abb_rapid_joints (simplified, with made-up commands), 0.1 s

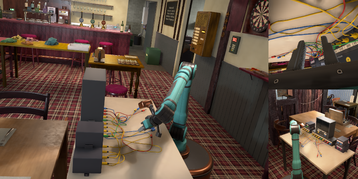R joints -50 11 99 -36 92 124, 563 389 105, 25 -61 -75, 93 37 1, 31. Camera 1056 1527 767, -32 -89 -32, -95 30 12
MoveAbsJ [-49.6,10.7,98.8,-35.9,92.1,124.1], v10, fine, tool0;
g_MoveTo 31.2;

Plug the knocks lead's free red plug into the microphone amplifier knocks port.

MoveAbsJ [-49.7,8.9,102.6,-28.5,96.6,136.2], v300, fine, tool0;
